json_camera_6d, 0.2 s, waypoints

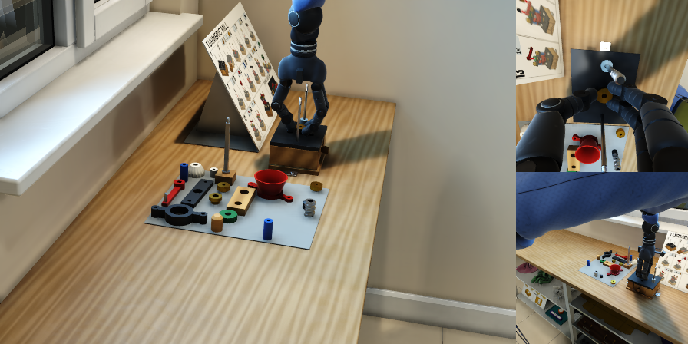R 98 -112 1963, -3 89 45, 98 11 -16, 14, tips 0 -18 176, 15 19 178, -15 19 178. Base. Camera 814, 6 -90 -42
{"arm": {"position": [0.098, -0.112, 1.963], "rotation": [0.198, -0.438, 0.877, 0.980, 0.115, -0.164], "gripper": 0.014, "thumb": [0.000, -0.018, 0.176], "index": [0.015, 0.019, 0.178], "middle": [-0.015, 0.019, 0.178]}, "base": [0.000, 0.000, 0.000]}

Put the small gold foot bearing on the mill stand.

{"arm": {"position": [0.098, -0.109, 1.962], "rotation": [0.200, -0.443, 0.874, 0.979, 0.122, -0.163], "gripper": 0.000, "thumb": [0.000, -0.008, 0.172], "index": [0.015, 0.010, 0.174], "middle": [-0.015, 0.012, 0.176]}, "base": [0.000, 0.000, 0.000]}
